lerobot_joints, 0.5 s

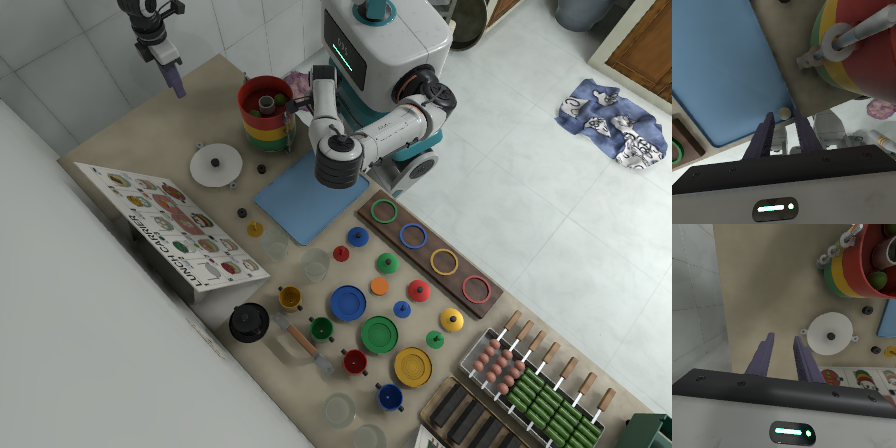R joints 114 31 -106 75 111 -93 30, 540 -200 177, 0 0 -100, -20 98 0, 36. L joints 107 18 -104 137 -84 73 118, 229 54 41, 0 1 -100, 3 -100 -1, 36. Torso joints 279. Base. Camera 568 676 1045, -23 -34 -91, -88 48 4
{"right_j1.pos": 114.4, "right_j2.pos": 30.9, "right_j3.pos": -105.6, "right_j4.pos": 74.6, "right_j5.pos": 110.7, "right_j6.pos": -93.1, "right_j7.pos": 30.0, "right_grip.pos": 28, "left_j1.pos": 107.2, "left_j2.pos": 17.9, "left_j3.pos": -103.7, "left_j4.pos": 137.2, "left_j5.pos": -84.3, "left_j6.pos": 72.8, "left_j7.pos": 118.0, "left_grip.pos": 28, "t1.pos": 279.2, "forward.pos": 0.0, "left.pos": 0.0, "turn_left.pos": 0.0}

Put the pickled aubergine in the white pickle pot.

{"right_j1.pos": 114.4, "right_j2.pos": 30.9, "right_j3.pos": -105.6, "right_j4.pos": 74.6, "right_j5.pos": 110.7, "right_j6.pos": -93.1, "right_j7.pos": 30.0, "right_grip.pos": 28, "left_j1.pos": 106.0, "left_j2.pos": 17.5, "left_j3.pos": -105.3, "left_j4.pos": 137.1, "left_j5.pos": -86.7, "left_j6.pos": 72.0, "left_j7.pos": 118.6, "left_grip.pos": 16, "t1.pos": 279.2, "forward.pos": 0.0, "left.pos": 0.0, "turn_left.pos": 0.0}
